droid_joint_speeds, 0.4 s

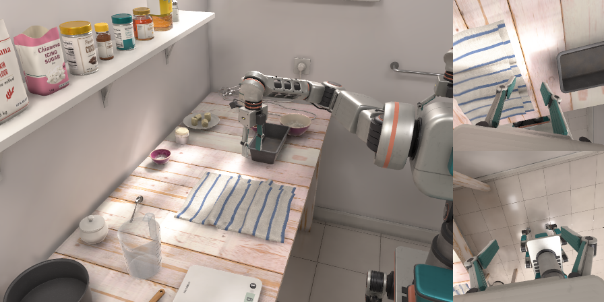R joints 122 0 -94 84 -102 108 -131, 489 75 996, 0 0 -100, 0 -100 0, 144. L joints 94 29 77 107 -40 -134 -23, 177 742 925, 0 0 -100, 89 -46 0, 64. Torso joints 205. Camera -1096 384 1720, 80 29 -52, 34 -94 -1

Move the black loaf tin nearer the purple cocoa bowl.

[0.00, 0.00, 0.00, 0.00, 0.00, 0.00, 0.00, 0.00, 0.04, -0.26, -0.11, -0.13, 0.07, -0.11, -0.25, 0.36, 0.000]
